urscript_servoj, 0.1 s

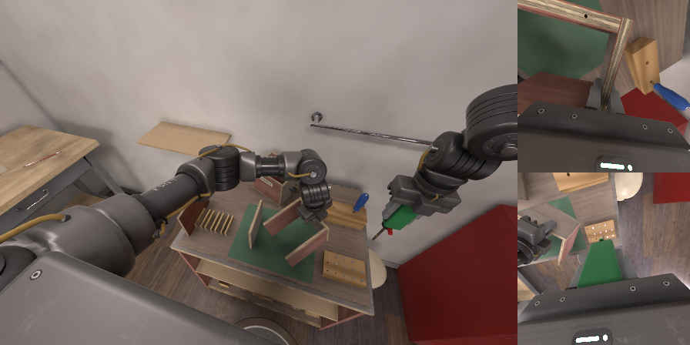R joints 117 33 -118 117 -68 14 -9, 477 -238 374, 0 0 -100, 2 -100 0, 42. L joints 69 -1 -85 75 -73 -29 25, 536 -65 179, 21 -20 -96, 71 -64 29, 11. Torso joints 908. Base. Camera 128 24 805, 66 21 -73, 30 -95 0
servoj([2.0446, 0.5710, -2.0629, 2.0424, -1.1898, 0.2484, -0.1640]) # right
rq_move(158) # right
servoj([1.2090, -0.0167, -1.4889, 1.3055, -1.2666, -0.5040, 0.4448]) # left
rq_move(230) # left
set_torso([0.908])
set_base([0.000, 0.000, 0.0000])

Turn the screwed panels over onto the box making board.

servoj([2.0484, 0.5719, -2.0609, 2.0464, -1.1911, 0.2508, -0.1609]) # right
rq_move(182) # right
servoj([1.2668, -0.1074, -1.6063, 1.1143, -1.2939, -0.3467, 0.5350]) # left
rq_move(255) # left
